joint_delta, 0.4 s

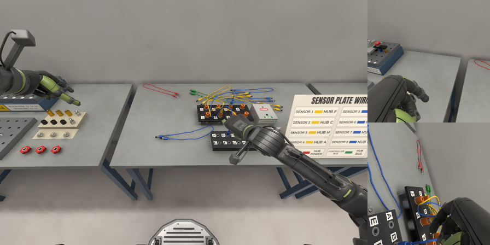R joints 26 52 -40 127 17 -64 16, 483 -211 136, 44 -26 -86, 78 59 22, 13, tips 17 27 107, 17 67 108, 6 44 74, -10 41 66, -21 39 60. L joints 38 64 -5 121 57 -96 76, 471 363 337, 30 -36 -88, -76 -64 0, 48, tips 15 -4 124, 15 -90 125, 7 -44 75, -10 -40 66, -21 -39 59. Torso joints 452. Base. Head 0 48. Camera 101 1 619, 67 0 -74, 0 -100 0

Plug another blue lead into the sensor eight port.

R515432528453569461575499t500500500i500500500m500500500r500500500l500500500 L500500501500500500500499t500500500m500500500r500500500l501500500 B500500500 E500500
